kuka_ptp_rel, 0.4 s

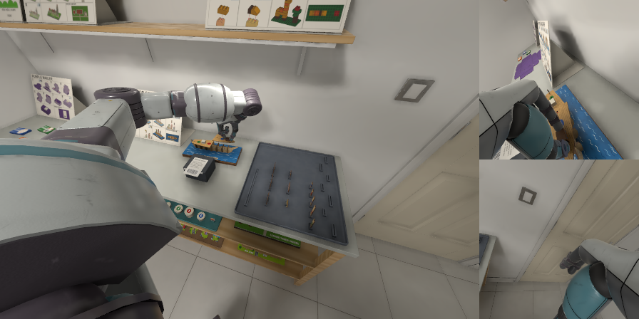R joints 109 56 -51 119 -108 102 -127, 648 -246 497, 0 0 -100, 100 0 0, 119, tips 21 -14 152, 30 130 154, 6 130 155. L joints 86 72 -71 99 57 -115 140, 595 616 136, -1 3 -100, 47 -88 -3, 8, tips 22 -38 153, 24 -75 155, 9 -56 79. Torso joints 475. Base. Head 48 44. Camera 174 61 641, 49 53 -69, 74 -68 0

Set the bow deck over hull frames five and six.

L: PTP_REL {A1 -2.01, A2 -0.23, A3 -0.53, A4 -2.41, A5 1.66, A6 1.43, A7 4.79}
L: GRIP(0.0)
